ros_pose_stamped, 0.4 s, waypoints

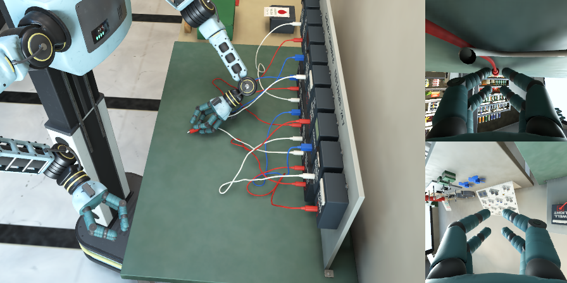R 354 -421 226, 87 -32 -37, 35 94 1, 18, tips 19 -17 131, 19 17 131, -19 17 131, -19 -17 131. L 314 118 27, -59 -61 -53, 72 -70 0, 16, tips 18 17 131, 19 -15 131, -19 -15 131, -19 15 131. Base. Camera 749 -775 1112, -25 59 -76, 92 39 0
right_pose: {position: {x: 0.3536, y: -0.4212, z: 0.2261}, orientation: {x: 0.148, y: 0.816, z: -0.097, w: 0.551}}
right_gripper: {position: 0.0178}
right_thumb: {thumb_x: 0.0186, thumb_y: -0.0167, thumb_z: 0.1309}
right_index: {index_x: 0.0186, index_y: 0.0173, index_z: 0.1311}
right_middle: {middle_x: -0.0186, middle_y: 0.0170, middle_z: 0.1311}
right_ring: {ring_x: -0.0186, ring_y: -0.0170, ring_z: 0.1312}
left_pose: {position: {x: 0.3136, y: 0.1179, z: 0.0275}, orientation: {x: 0.805, y: 0.341, z: -0.448, w: 0.187}}
left_gripper: {position: 0.0156}
left_thumb: {thumb_x: 0.0184, thumb_y: 0.0168, thumb_z: 0.1308}
left_index: {index_x: 0.0186, index_y: -0.0150, index_z: 0.1307}
left_middle: {middle_x: -0.0186, middle_y: -0.0147, middle_z: 0.1313}
left_ring: {ring_x: -0.0186, ring_y: 0.0147, ring_z: 0.1310}
base: {forward: 0.0000, left: 0.0000, turn_left: 0.000}

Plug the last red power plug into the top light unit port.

right_pose: {position: {x: 0.3536, y: -0.4210, z: 0.2261}, orientation: {x: 0.148, y: 0.816, z: -0.097, w: 0.551}}
right_gripper: {position: 0.0184}
right_index: {index_x: 0.0186, index_y: 0.0174, index_z: 0.1311}
right_middle: {middle_x: -0.0186, middle_y: 0.0163, middle_z: 0.1312}
right_ring: {ring_x: -0.0186, ring_y: -0.0171, ring_z: 0.1311}
left_pose: {position: {x: 0.3117, y: 0.1161, z: 0.0261}, orientation: {x: 0.805, y: 0.341, z: -0.448, w: 0.187}}
left_gripper: {position: 0.0093}
left_thumb: {thumb_x: 0.0184, thumb_y: 0.0153, thumb_z: 0.1303}
left_index: {index_x: 0.0186, index_y: -0.0105, index_z: 0.1297}
left_middle: {middle_x: -0.0186, middle_y: -0.0103, middle_z: 0.1298}
left_ring: {ring_x: -0.0186, ring_y: 0.0098, ring_z: 0.1290}
